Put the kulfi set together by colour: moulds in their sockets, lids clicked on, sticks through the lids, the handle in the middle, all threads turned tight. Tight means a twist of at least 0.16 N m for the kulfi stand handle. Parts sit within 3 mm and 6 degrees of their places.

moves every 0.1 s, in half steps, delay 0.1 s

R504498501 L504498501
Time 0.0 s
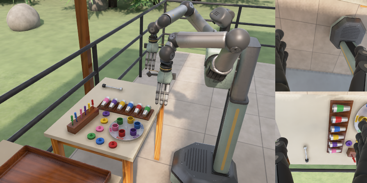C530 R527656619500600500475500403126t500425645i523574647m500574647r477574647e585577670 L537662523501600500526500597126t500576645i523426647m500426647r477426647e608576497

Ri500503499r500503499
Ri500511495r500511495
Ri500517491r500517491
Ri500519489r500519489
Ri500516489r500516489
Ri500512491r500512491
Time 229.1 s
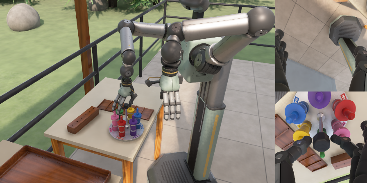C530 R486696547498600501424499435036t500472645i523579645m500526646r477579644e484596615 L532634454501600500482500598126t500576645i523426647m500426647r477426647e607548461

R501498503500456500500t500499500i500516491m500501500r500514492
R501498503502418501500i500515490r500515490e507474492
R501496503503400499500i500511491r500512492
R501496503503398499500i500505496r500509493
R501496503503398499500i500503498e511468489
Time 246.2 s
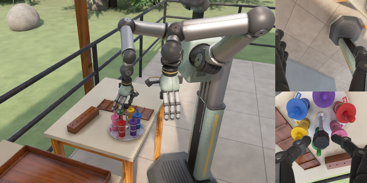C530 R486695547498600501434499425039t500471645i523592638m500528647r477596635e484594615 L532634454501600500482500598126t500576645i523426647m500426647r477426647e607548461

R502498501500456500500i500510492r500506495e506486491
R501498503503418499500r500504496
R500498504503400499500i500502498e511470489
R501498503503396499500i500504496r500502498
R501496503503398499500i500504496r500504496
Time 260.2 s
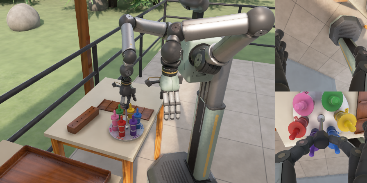C530 R486695547498600501567501574023t500479644i523580644m500520646r477584643e485590614 L532634454501600500482500598126t500576645i523426647m500426647r477426647e607548461

R504500500497606503500
R503500499497606503500e499506497
R503500499497606503500
R503500499497608503500e501500498
R503500499497608503500e501498498
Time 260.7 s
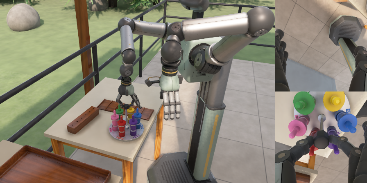C530 R486695548499600501600502493023t500478644i523580644m500520646r477584643e484594615 L532634454501600500482500598126t500576645i523426647m500426647r477426647e607548461

R501500498497608503500e502496494
R501500498497606503500e501498496
R500500500497606503500e501502498
R500500500497600503500e501498496
R500500500499562502500
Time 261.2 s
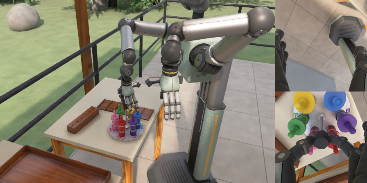C530 R486695547499600500547501412023t500478645i523580644m500520645r477584643e484593615 L532634454501600500482500598126t500576645i523426647m500426647r477426647e607548462

hold
R498500499499506502500
hold
hold
Rt500525489i500499500m500465482r500504498
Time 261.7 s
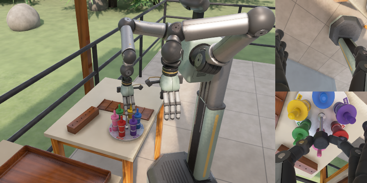C530 R487695547498600500531501405023t500478645i523580644m500519646r477584643e484593615 L532634454501600500482500598126t500576645i523426647m500426647r477426647e607548461

Rt500509497m500487496r500501499
Rt500499500i500501500m500500501r500499500
Ri500501500m500501500
R497500501r500500501
Rt500500499m500500499r500502499
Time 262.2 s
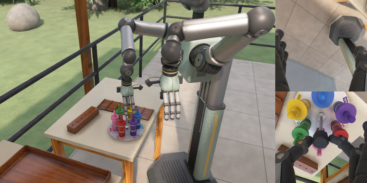C530 R486695547498600500530501404028t500475645i523580645m500522646r477584643e484593615 L532634454501600500482500598126t500576645i523426647m500426647r477426647e607548461

Rt500498500i500504498m500503500r500504498
Rt500494500i500510494m500507500r500508495
Rt500492500i500512492m500508500r500512492
Rt500494500i500512492r500512491
Rt500497500i500513491
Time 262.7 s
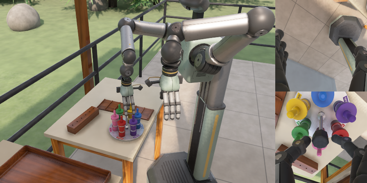C530 R486695547498600500529501404042t500469645i523592637m500529646r477596635e484593615 L532634454501600500482500598126t500576645i523426647m500426647r477426647e607548461

Ri500510493r500506495
R501494503i500506495r500504496
R501472503i500503497
R502446505i500502498r500502498e509460506
R505424521i500504497r500504496e516430519
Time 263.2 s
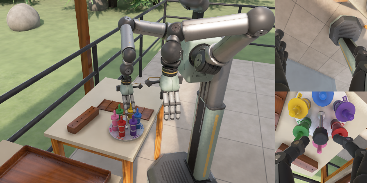C530 R486687548498600500530501404044t500468645i523600632m500530646r477599632e485589616 L532634454501600500482500598126t500576645i523426647m500426647r477426647e607548461

R505416543r500504496e515426543
R506432573i500502498
R508458595
R505476607
R505480607e511484599
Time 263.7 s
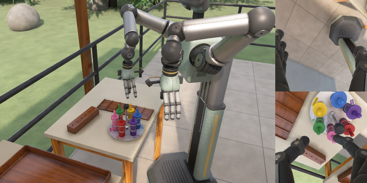C530 R487674570498600500530500405044t500468645i523603629m500530646r477599632e487577637 L532634455501600500482500598126t500576645i523426647m500426647r477426647e607548461

R508480604e518480595
R509482596e529468585
R508486578e529472567
R507490554
R502494527
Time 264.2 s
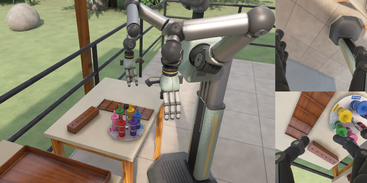C530 R489670590498600500530500405044t500468645i523603629m500530646r477599633e494571659 L532634454501600500482500598126t500576645i523426647m500426647r477426647e607548461

hold
hold
hold
hold
hold
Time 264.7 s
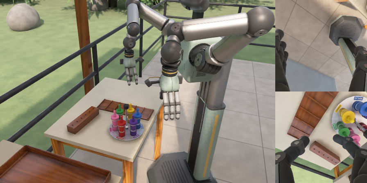C530 R488670591498600500530501405044t500468645i523603629m500530646r477599633e494571659 L532634454501600500482500598126t500576645i523426647m500426647r477426647e607548461

hold
hold
hold
hold
hold
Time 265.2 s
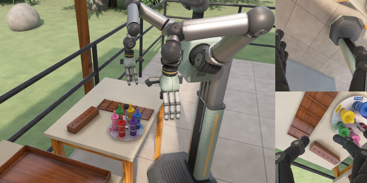C530 R488670591498600500530501405044t500468645i523603629m500530646r477599633e494571659 L532634454501600500482500598126t500576645i523426647m500426647r477426647e607548461

hold
hold
hold
hold
hold
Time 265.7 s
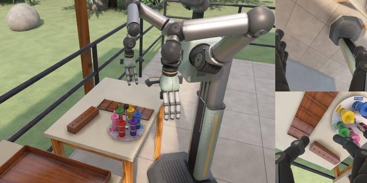C530 R488670591498600500530501405044t500468645i523603629m500530646r477599633e494571659 L532634454501600500482500598126t500576645i523426647m500426647r477426647e607548461

done
